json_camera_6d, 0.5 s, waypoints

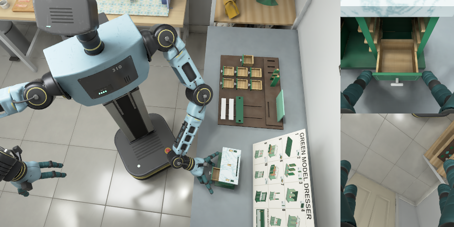R -432 223 841, 7 41 91, 88 -45 13, 112, tips 19 -66 131, 19 66 131, -19 66 131, -19 -66 131. L 207 283 1182, 83 38 41, -21 90 -39, 112, tips 19 92 115, 19 -92 115, -19 -43 131, -19 43 131. Base. Camera 1261, -7 -41 -91
{"right": {"position": [-0.432, 0.223, 0.841], "rotation": [-0.462, -0.793, 0.398, 0.884, -0.449, 0.132], "gripper": 0.112, "thumb": [0.019, -0.066, 0.131], "index": [0.019, 0.066, 0.131], "middle": [-0.019, 0.066, 0.131], "ring": [-0.019, -0.066, 0.131]}, "left": {"position": [0.207, 0.283, 1.182], "rotation": [0.512, -0.235, -0.826, -0.215, 0.896, -0.389], "gripper": 0.112, "thumb": [0.019, 0.092, 0.115], "index": [0.019, -0.092, 0.115], "middle": [-0.019, -0.043, 0.131], "ring": [-0.019, 0.043, 0.131]}, "base": [0.000, 0.000, 0.000]}

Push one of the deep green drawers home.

{"right": {"position": [-0.432, 0.224, 0.841], "rotation": [-0.462, -0.793, 0.398, 0.884, -0.449, 0.131], "gripper": 0.112, "thumb": [0.019, -0.066, 0.131], "index": [0.019, 0.066, 0.131], "middle": [-0.019, 0.066, 0.131], "ring": [-0.019, -0.066, 0.131]}, "left": {"position": [0.179, 0.297, 1.178], "rotation": [0.301, -0.319, -0.899, -0.208, 0.898, -0.388], "gripper": 0.112, "thumb": [0.019, 0.091, 0.116], "index": [0.019, -0.092, 0.115], "middle": [-0.019, -0.043, 0.131], "ring": [-0.019, 0.043, 0.131]}, "base": [0.000, 0.000, 0.000]}
